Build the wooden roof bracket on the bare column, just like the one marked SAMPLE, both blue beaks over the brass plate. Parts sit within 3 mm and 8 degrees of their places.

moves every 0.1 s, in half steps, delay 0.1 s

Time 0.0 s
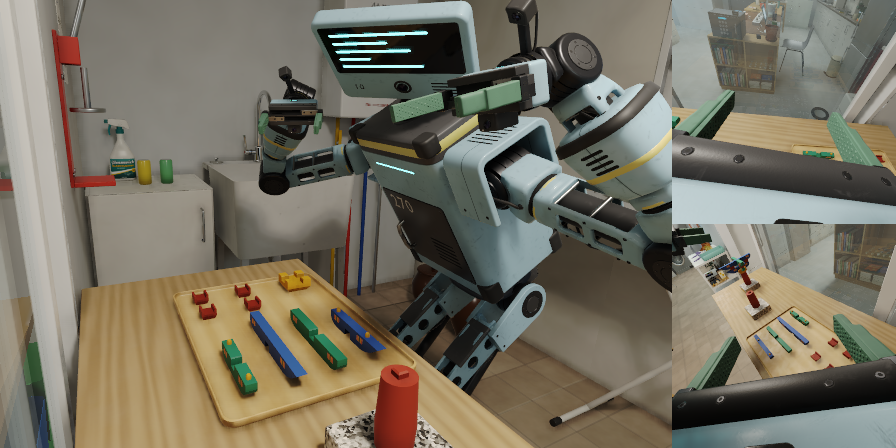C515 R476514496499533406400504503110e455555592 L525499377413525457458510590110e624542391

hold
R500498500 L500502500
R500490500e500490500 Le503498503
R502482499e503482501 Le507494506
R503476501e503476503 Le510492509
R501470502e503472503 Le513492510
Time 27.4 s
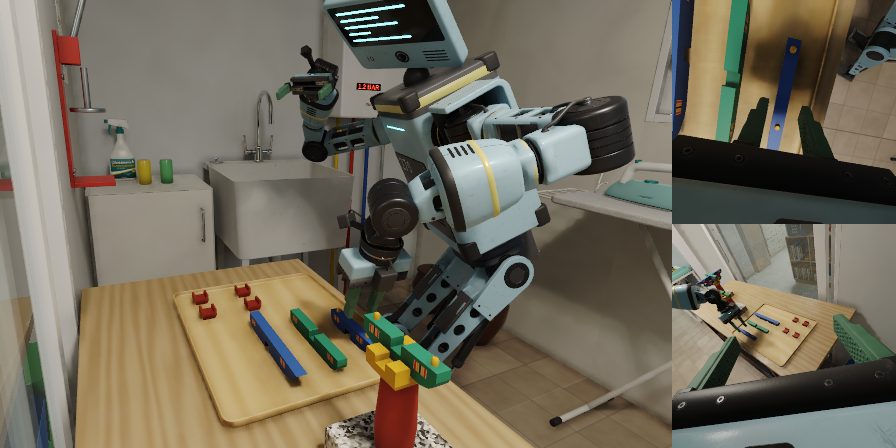C515 R476496555474533409404504529110e484536655 L515586429484594530588500547036e595506416

L500504500
L499518498502498499500
L500532496
L500536496
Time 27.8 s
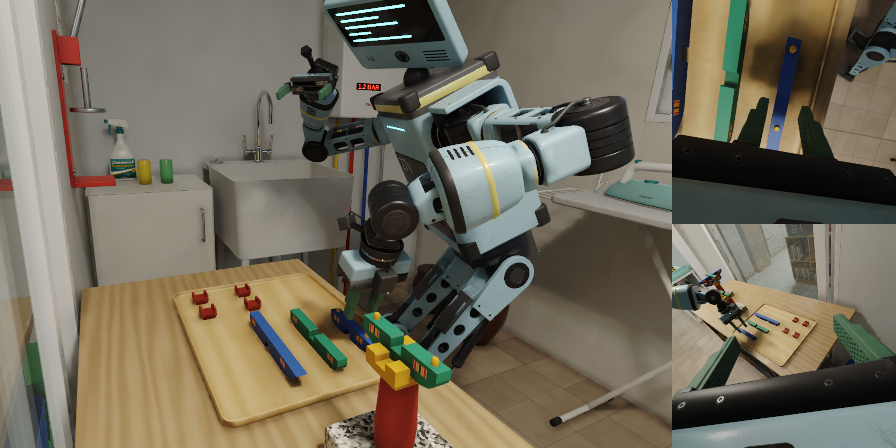C515 R476496556474533409404504529110e484536655 L515589428484594531588500548036e594507415

L498534496
L500528500
L501522502
L500512500
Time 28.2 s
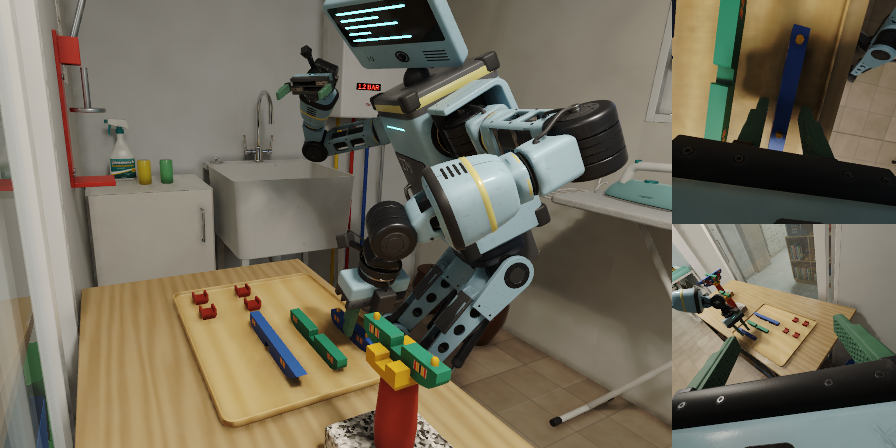C515 R476496555474533409404504529110e484536655 L515596428484594531588499548036e591508415

hold
hold
L500500500500498500464
hold
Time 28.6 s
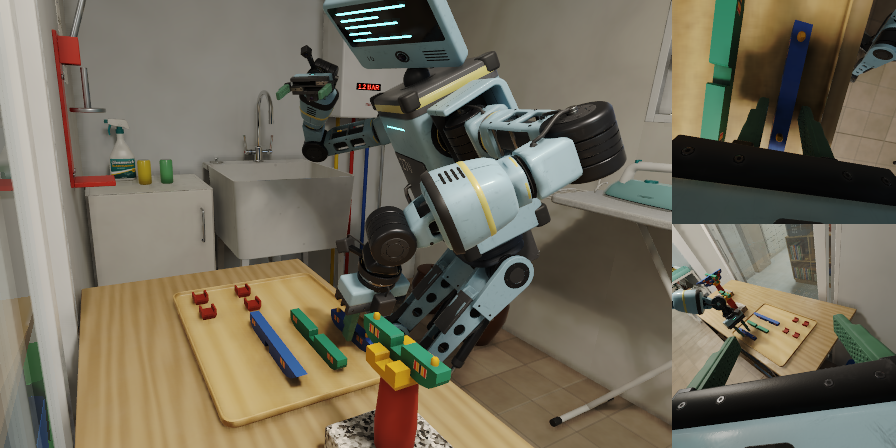C515 R476496555474533409404504529110e484536655 L515597428484594530588500548036e591509415

hold
hold
hold
hold
L502480499
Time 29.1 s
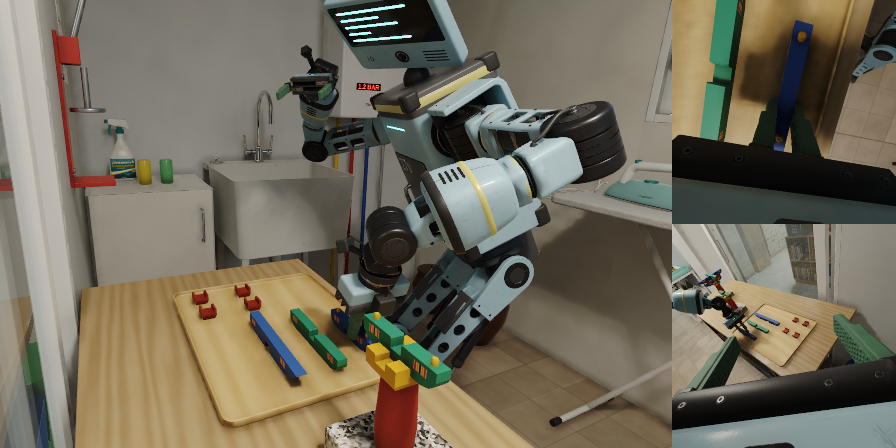C515 R476496555474533409404504529110e484536655 L515597428483594530587500549017e591508415

L501456497500498500500e521494504
L501434487500488500500
L502420473500476500500
L505420461500462500500
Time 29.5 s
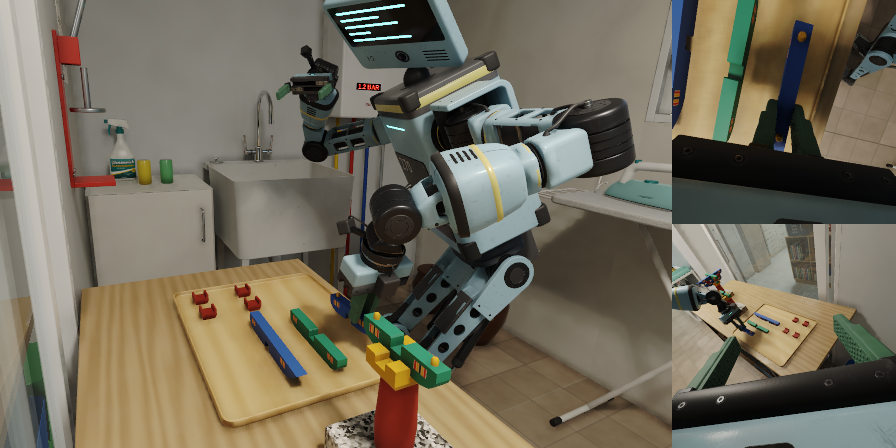C515 R476496555474533409404504529110e484536655 L516583425481594528582500557017e598505416

L506428454500452500500
L508436447500450500500
L509440440500450500500
L509442435500450500500
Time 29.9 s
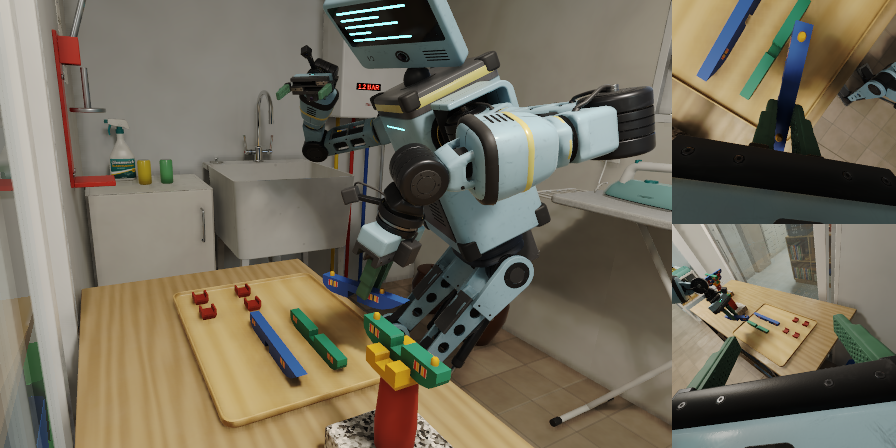C515 R476496555474533409404504529110e484536655 L517569413471594520555500583017e606500420

L510446431500450500500
L513452429500450500500
L512454427498450501500e514496507
L514458425498450501500
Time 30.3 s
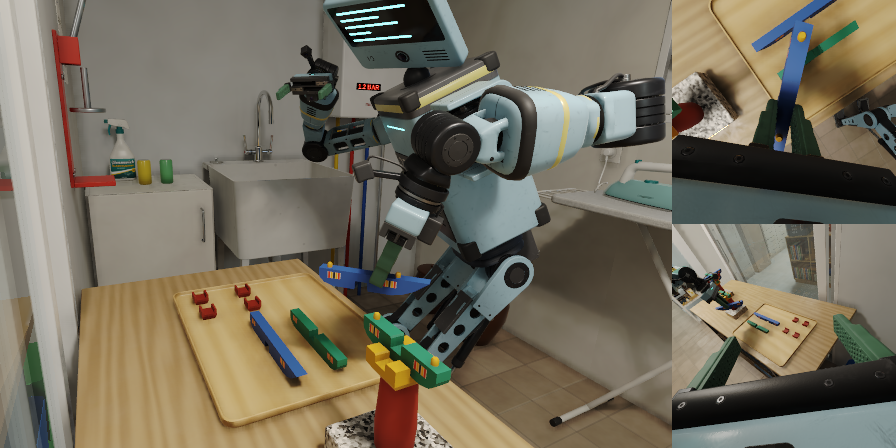C515 R476496556474533409404504529110e484536655 L520557398466594507520499598017e610498422

L515460422500448500500
L516466421500450500500
L516470419498450501500
L516474419498450501500
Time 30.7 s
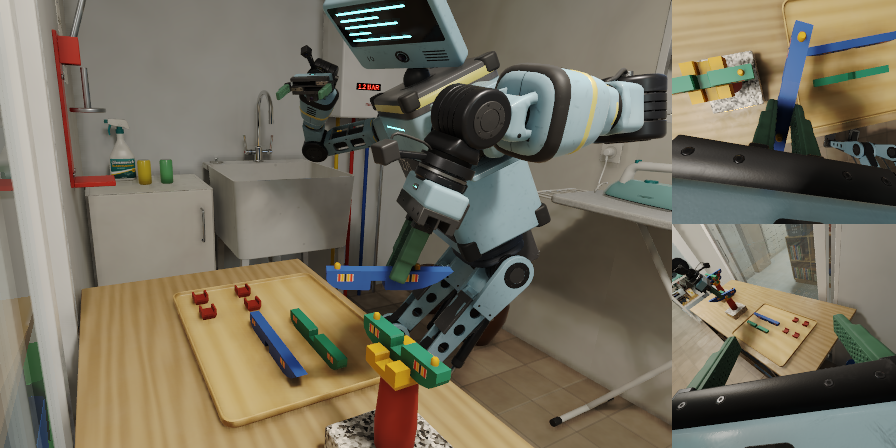C515 R476496556474533409404504529110e484536655 L524549380465594494481499598017e609496422

L516482419500454500500
L517498423500462500500e481508491
L516512430498474501500e480516489
L511520454498488501500
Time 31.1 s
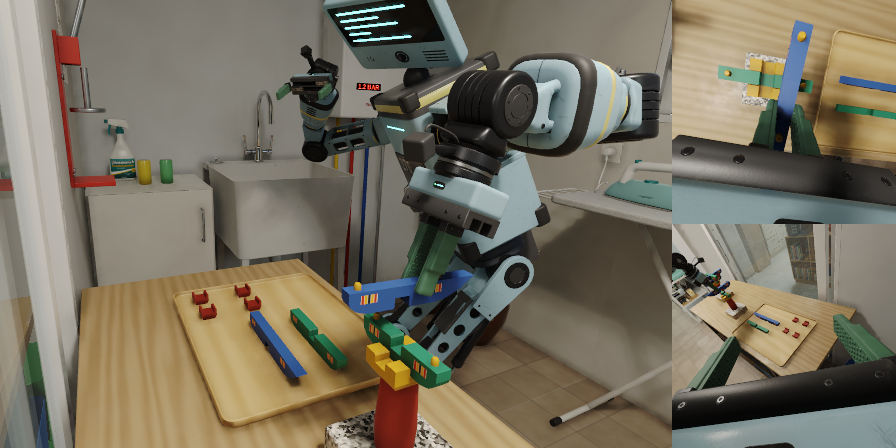C515 R476496555474533409404504529110e484536655 L528548363468594485453499588017e605498420

L505522481499496498500
L502514495
L499506498
hold
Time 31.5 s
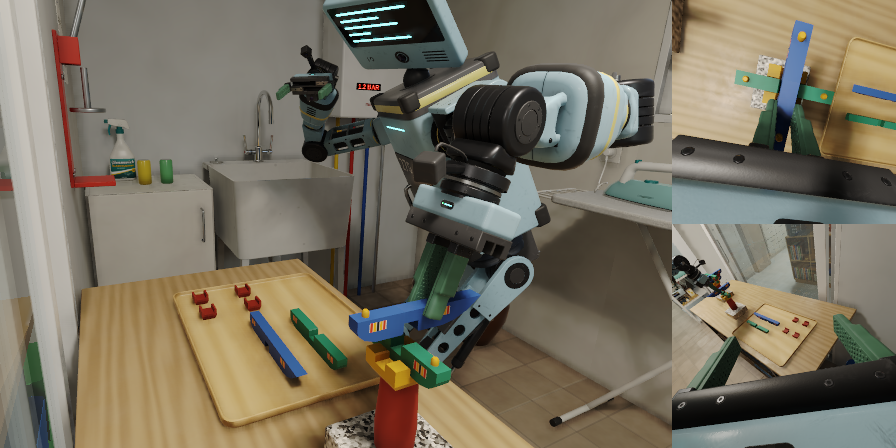C515 R476496556474533409404504529110e484536655 L528551361469594484452499588017e604498419

L500502500
hold
hold
hold
L500504500
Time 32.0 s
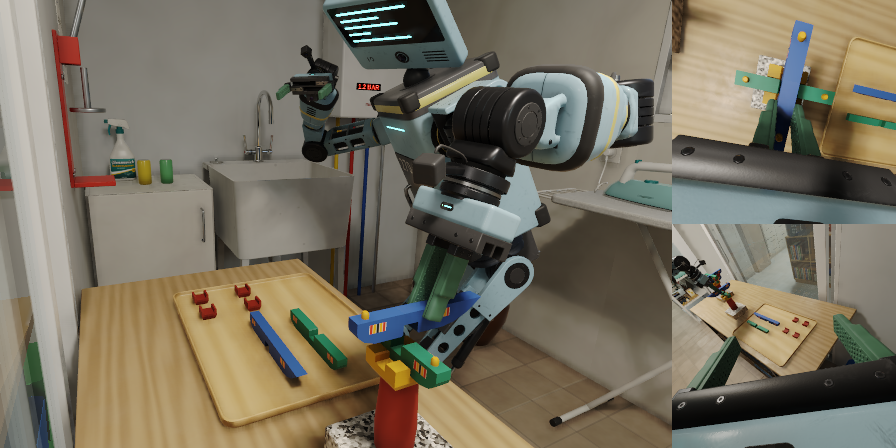C515 R476496555474533409404504529110e484536655 L528552361469594484452499588017e604499419

L497508499
L497510499
L498510501
L498510501
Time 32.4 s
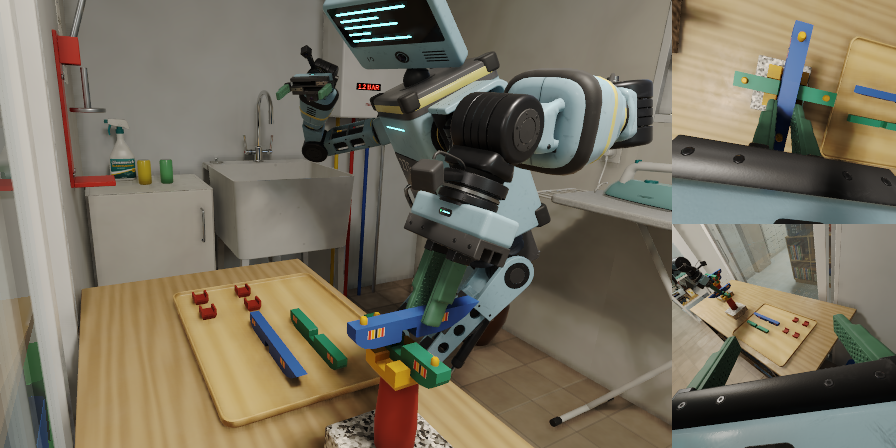C515 R476496555474533409404504529110e484536655 L528554360469594484452499588017e603499419

L500510500
L500510500
L500510500
L500510500
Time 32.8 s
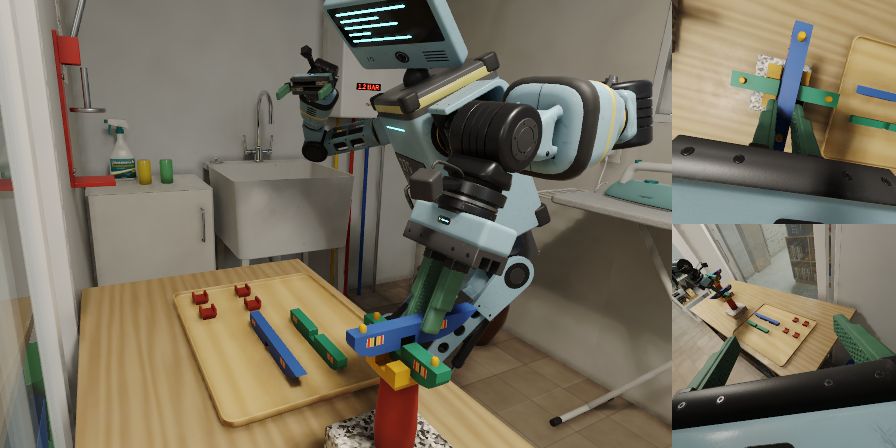C515 R476496555474533409404504529110e484536655 L528556360469594484452499588017e603499419

L500510500
L500510500
L500510500
L500510500
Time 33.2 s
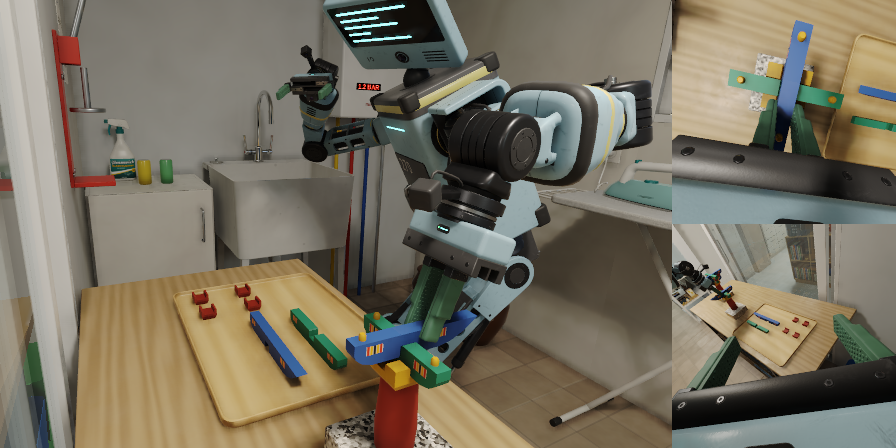C515 R476496555474533409404504529110e484536655 L528558360469594484452499588017e603499419

L501510502
L500510500
L498510501
hold
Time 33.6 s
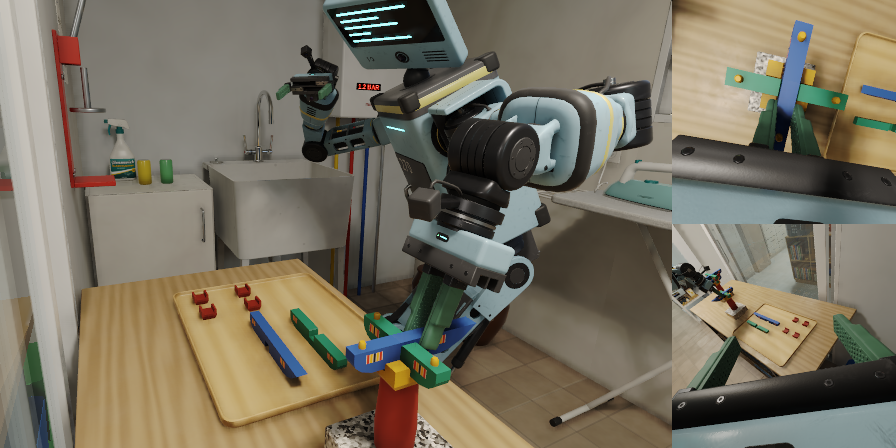C515 R476496555474533409404504529110e484536655 L528561360469594484452500588017e603499418

hold
L500502500500500500519
hold
L500500500
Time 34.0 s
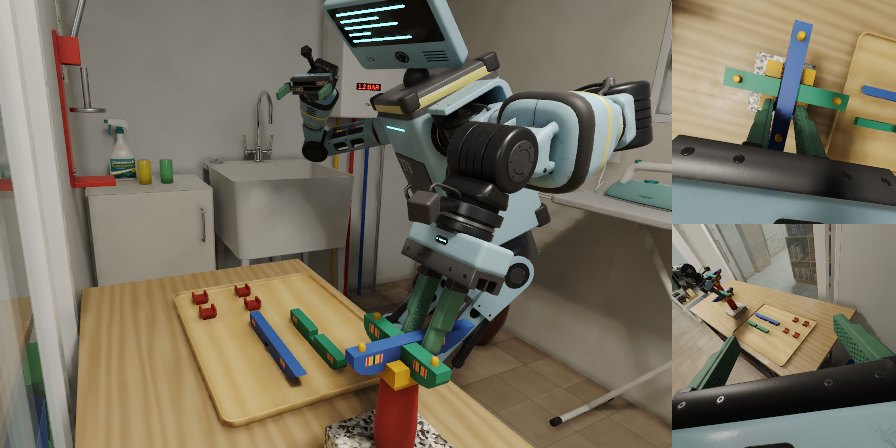C515 R476496556474533409404504529110e484536655 L528561360469594483452500588036e603499418

hold
L500496500
L500480500
L497462503
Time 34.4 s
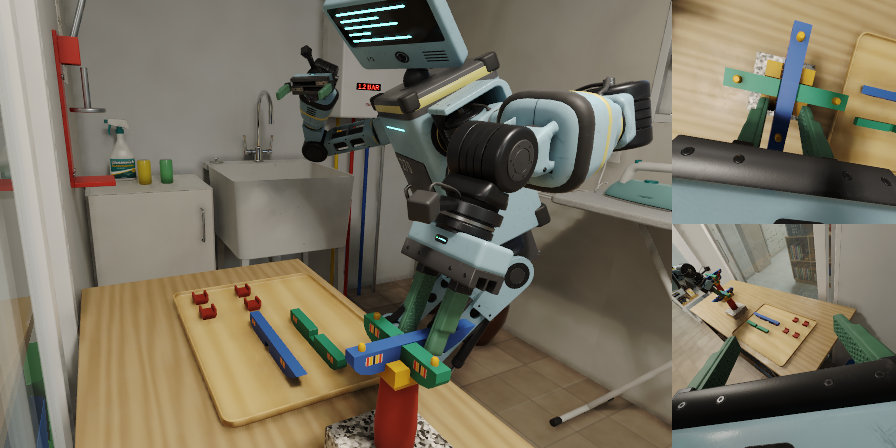C515 R476496555474533409404504529110e484536655 L528559360469594484452500588036e603499419

L481450528500506500500
L461450556500514500507
L444468578500528500500e497508497
L435490593500540500504
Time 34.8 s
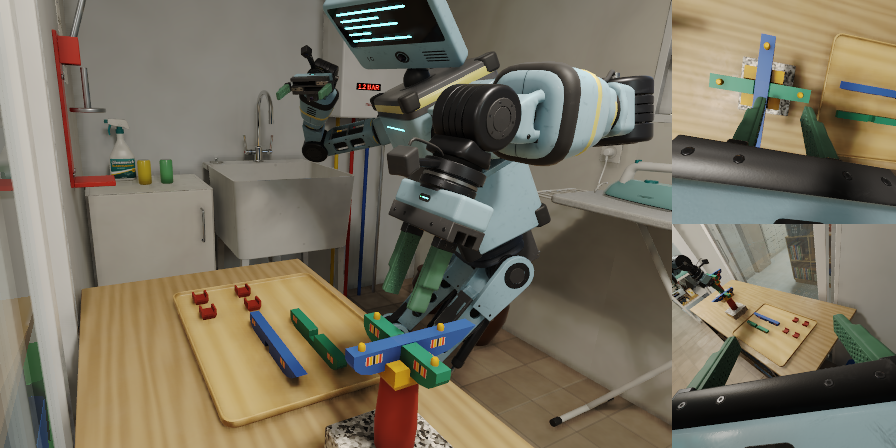C515 R476496556474533409404504529110e484536655 L520550371468594487462500593043e603499419

L431508597501548502500
L431518599503550501500
L431522599502550499500
L433526598500548500500
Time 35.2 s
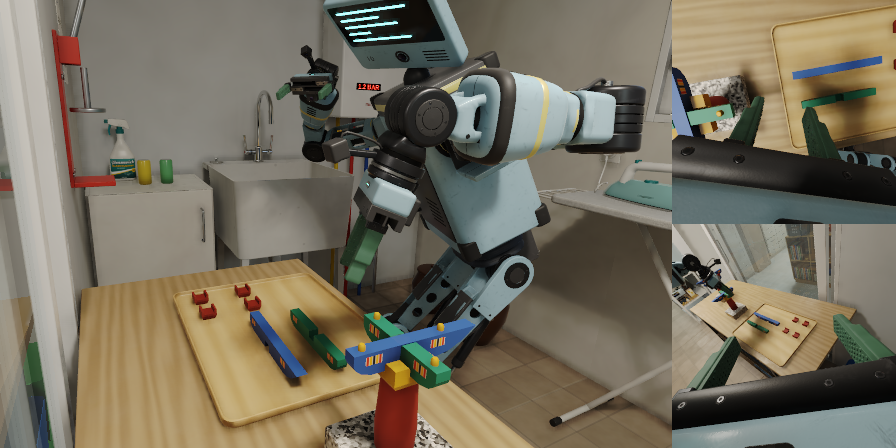C515 R476496555474533409404504529110e484536655 L505553393465594500499500600047e597502416

L435530597501548502500
L437534597501550502500
L438536594501550502500
L440540593501548502500
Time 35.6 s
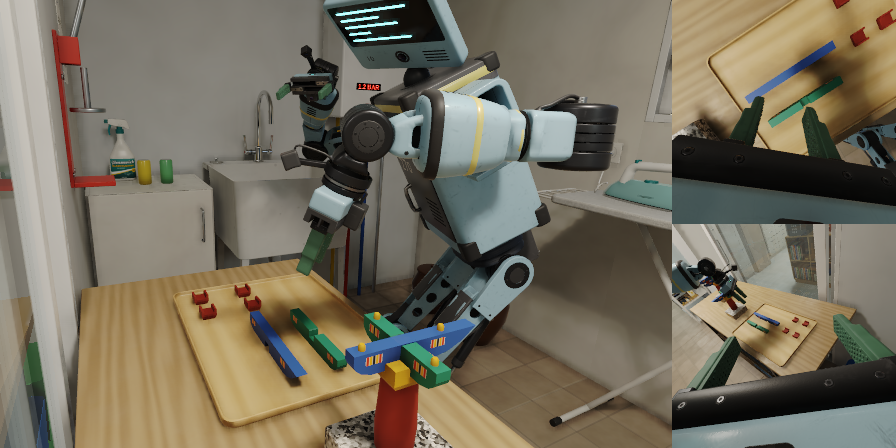C515 R476496555474533409404504529110e484536655 L490560414467593513536500593047e585509414

L440544593503548501500
L442546592503548501500
L443550590501548502500
L444554587500548500500e414544513
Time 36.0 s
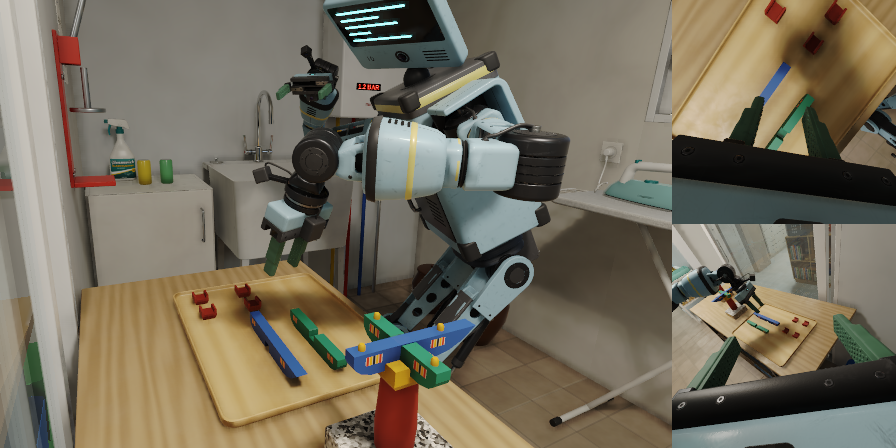C515 R476496555474533409405504529110e484536655 L477570435473593525568499574047e568520414

L447558584500546500500e416544518
L449556578501542502500
L458556566501530502500
L467548551501516502500
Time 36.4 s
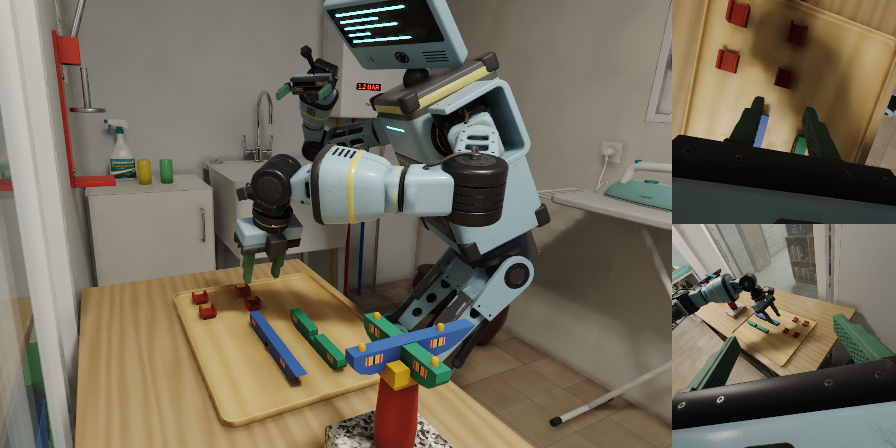C515 R476496556474533409405504529110e484536655 L466583452482593532587500549047e551530419

L477536534500506500500
L485522522
L491512510
L497506503
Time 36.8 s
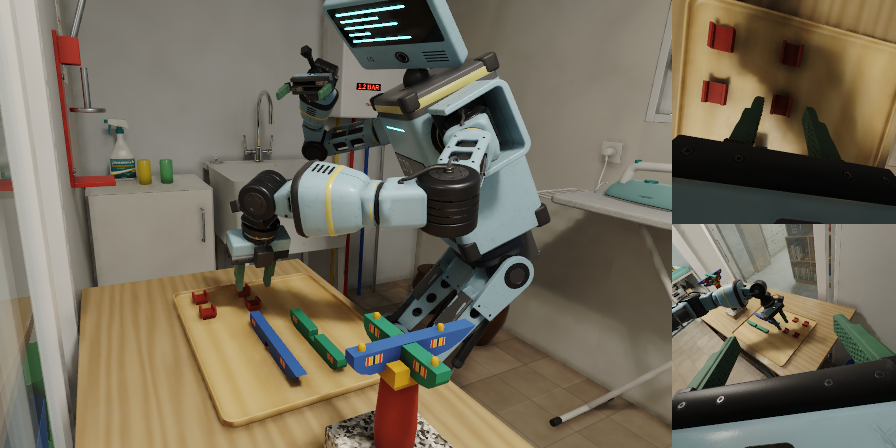C515 R476496556474533409404504529110e484536655 L462589457483593533588499547047e546533421

hold
hold
hold
L500514500
L500530500501498502500
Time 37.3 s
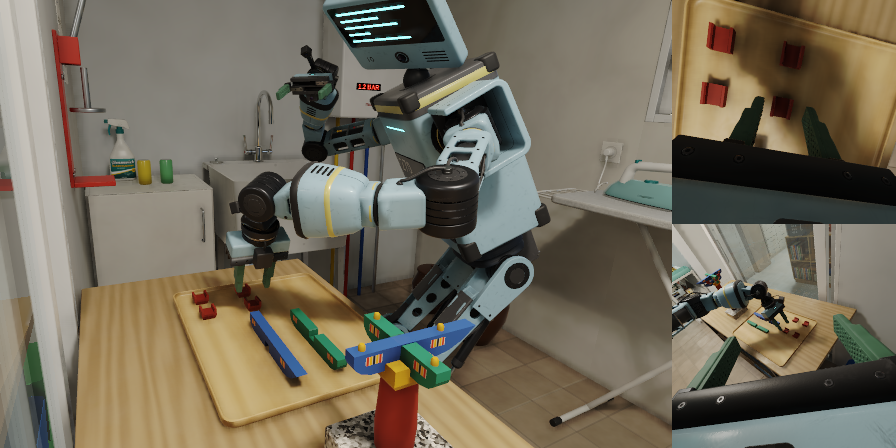C515 R476496556474533409404504529110e484536655 L462589457483593533588500547047e546534422

L500534500
L500530500
L498526501498500501500
L500522500
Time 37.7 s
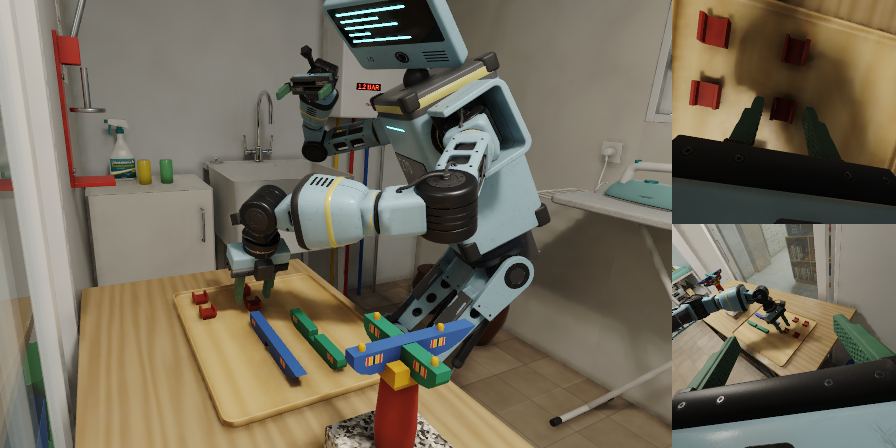C515 R476496555474533409404504529110e484536655 L462596457482593533588500548047e546536422

L502512499
hold
hold
L498500501500500500460
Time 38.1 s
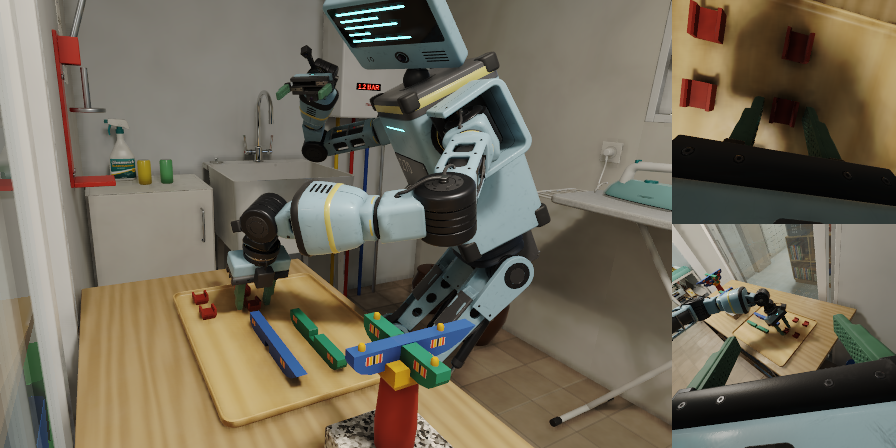C515 R476496555474533409404504529110e484536655 L462598457482593532588501548047e546537422

L498500501500500500460
L500500500500500500460
L500500500500500500467
hold
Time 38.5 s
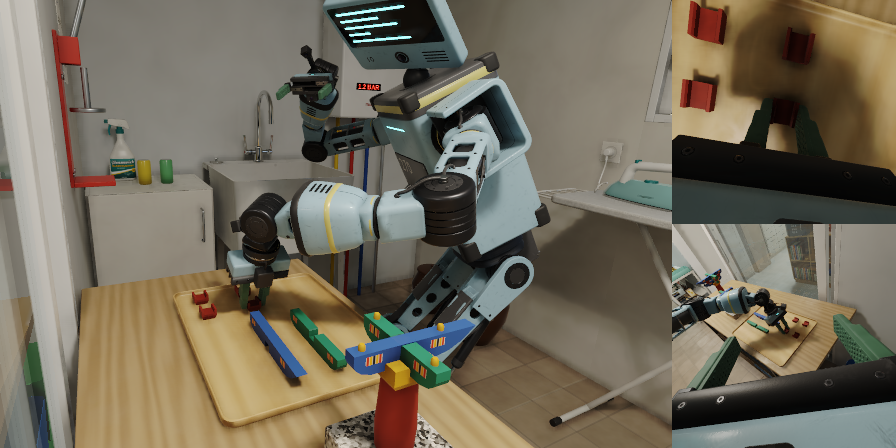C515 R476496555474533409404504529110e484536655 L462598457482593532588501548028e546537422

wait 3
L502480499
L503458497
L509436481500494500500
L518424462500484500500
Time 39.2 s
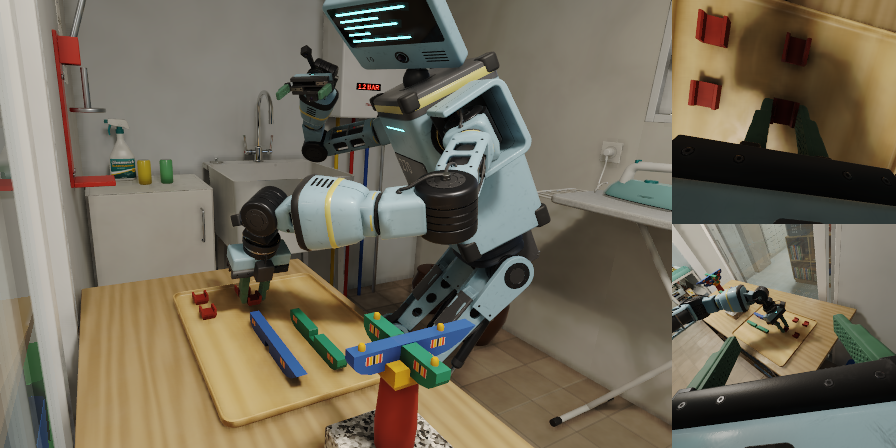C515 R476496556474533409404504529110e484536655 L462592456482593532588501548028e548533421

L530420437502470499500
L539426423502460499500
L543434412500454500500
L547442406500452500500
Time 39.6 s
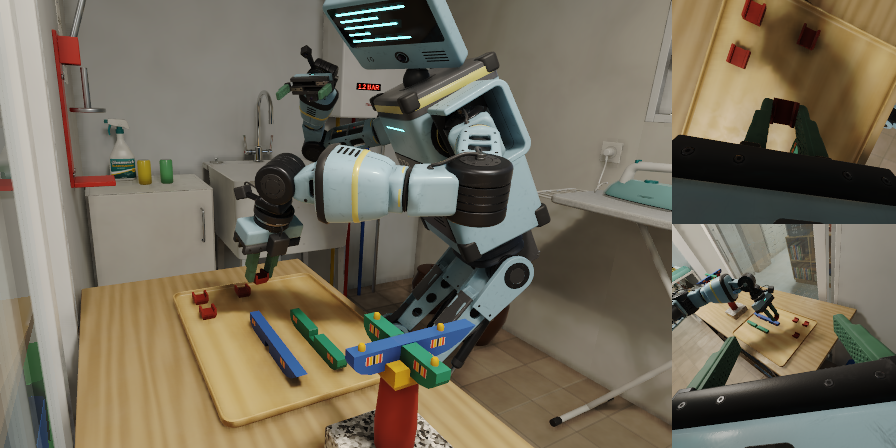C515 R476496555474533409404504529110e484536655 L470575442474593527573501569028e562523415

L548450403502452499500
L549454401502452499500
L550458398499452498500
L552460397499452498500
